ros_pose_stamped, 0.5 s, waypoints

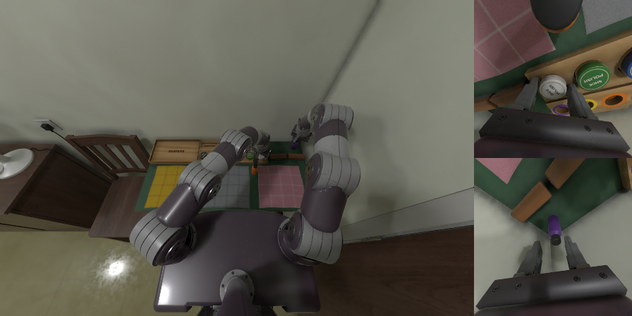R 595 -356 116, 32 -20 -93, 54 84 0, 45. L 539 -147 37, 20 -13 -97, 55 83 0, 57. Base. Head 0 58. Camera 13 -2 845, 53 0 -85, 0 -100 0
right_pose: {position: {x: 0.5953, y: -0.3563, z: 0.1162}, orientation: {x: 0.279, y: 0.941, z: -0.053, w: 0.186}}
right_gripper: {position: 0.0450}
left_pose: {position: {x: 0.5388, y: -0.1468, z: 0.0373}, orientation: {x: 0.286, y: 0.950, z: -0.034, w: 0.117}}
left_gripper: {position: 0.0573}
base: {forward: 0.0000, left: 0.0000, turn_left: 0.000}
head: {pan: 0.002, tilt: 1.010}

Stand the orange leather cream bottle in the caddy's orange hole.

left_pose: {position: {x: 0.5369, y: -0.1454, z: 0.0614}, orientation: {x: 0.286, y: 0.950, z: -0.034, w: 0.118}}
base: {forward: 0.0001, left: 0.0001, turn_left: 0.000}
